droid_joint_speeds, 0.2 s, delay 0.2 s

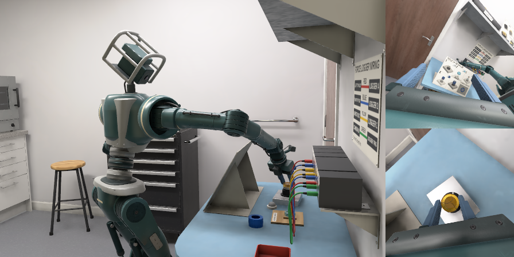R joints 87 68 -111 83 -98 37 17, 558 -452 88, 50 3 -87, 6 -100 0, 41. L joints 10 41 27 121 -67 74 -14, 406 259 392, 46 -89 -7, -81 -45 36, 110. Torso joints 432. Base. Camera -671 -1395 528, 59 80 -12, 80 -60 -3

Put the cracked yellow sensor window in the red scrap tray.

[0.23, 0.32, 0.07, 0.33, -0.13, 0.49, 0.51, 0.67, 0.00, 0.00, -0.01, 0.00, -0.01, -0.01, 0.01, 0.00, 0.000, 0.000, 0.000, 0.00]
